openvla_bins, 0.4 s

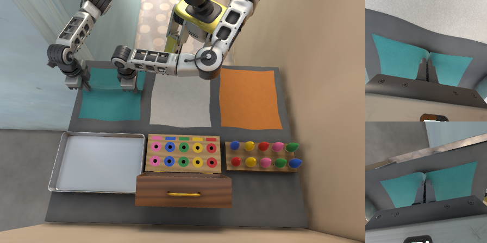R -414 -147 853, -2 38 93, 3 -93 38, 3. L -208 -139 854, -3 37 93, -3 93 -38, 3. Base. Camera 1561, 2 -37 -93

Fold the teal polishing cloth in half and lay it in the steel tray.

129 118 96 118 128 128 12 129 117 96 118 127 128 12 128 128 128
